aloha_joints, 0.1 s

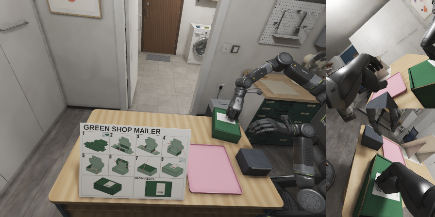R joints 116 24 -127 82 -31 42 125, 520 -48 943, -4 0 -100, 15 99 0, 0, tips 12 46 122, 23 49 125, 2 53 125, -12 51 122, -28 53 109. L joints 36 23 -51 138 142 97 -129, 463 134 1022, 74 18 -65, -63 -15 -76, 40, tips 15 -19 124, 21 -74 125, 4 -74 126, -13 -75 121, -27 -77 109. Torso joints 264. Base. Camera 804 836 1564, 15 -78 -61, -96 -27 10
[0.623, 0.405, -0.898, 2.413, 2.472, 1.690, -2.245, 0.41, 0.015, -0.019, 0.124, 0.021, -0.074, 0.125, 0.004, -0.074, 0.126, -0.013, -0.075, 0.121, -0.027, -0.077, 0.109, 2.023, 0.427, -2.217, 1.433, -0.536, 0.736, 2.179, 0.00, 0.012, 0.046, 0.122, 0.023, 0.049, 0.125, 0.002, 0.053, 0.125, -0.012, 0.051, 0.122, -0.028, 0.053, 0.109, 0.264, 0.000, 0.000, 0.000]

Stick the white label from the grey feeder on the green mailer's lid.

[0.623, 0.404, -0.900, 2.415, 2.470, 1.692, -2.246, 0.41, 0.015, -0.019, 0.124, 0.021, -0.074, 0.125, 0.004, -0.074, 0.126, -0.013, -0.075, 0.121, -0.027, -0.076, 0.109, 2.073, 0.456, -2.210, 1.451, -0.514, 0.758, 2.217, 0.00, 0.013, 0.040, 0.123, 0.024, 0.054, 0.127, 0.002, 0.057, 0.126, -0.013, 0.055, 0.122, -0.028, 0.058, 0.110, 0.264, 0.000, 0.000, 0.000]
